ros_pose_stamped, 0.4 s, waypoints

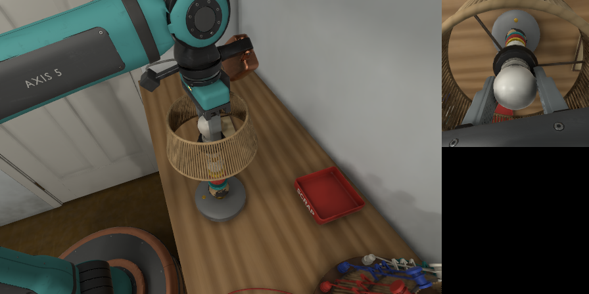R 510 161 1105, 0 0 -100, -35 94 0, 45. Camera 518 -183 1441, 2 65 -76, 99 -12 -7
pose: {position: {x: 0.5098, y: 0.1609, z: 1.1046}, orientation: {x: 0.178, y: -0.984, z: 0.002, w: 0.001}}
gripper: {position: 0.0455}

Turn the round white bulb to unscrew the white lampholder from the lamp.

pose: {position: {x: 0.5087, y: 0.1607, z: 1.1046}, orientation: {x: 0.642, y: -0.767, z: -0.004, w: -0.001}}
gripper: {position: 0.0404}
